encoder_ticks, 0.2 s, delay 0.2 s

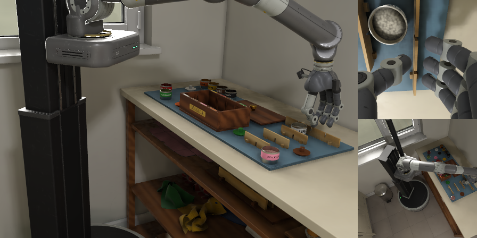R joints -3 74 33 52 -52 66 -35, 781 234 79, 7 8 -99, 67 73 11, 16, tips 0 -21 176, 30 18 178, 0 18 178, -30 18 178. Torso joints 887. Base. Camera 737 -1137 516, -30 90 -33, 94 33 4
2018,2887,2423,2643,1458,2797,1654,16,0,-21,176,30,18,178,0,18,178,-30,18,178,887,0,0,2048

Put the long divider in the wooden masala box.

2011,2925,2423,2625,1451,2770,1659,16,0,-21,176,30,19,178,0,19,178,-30,19,178,887,0,0,2048
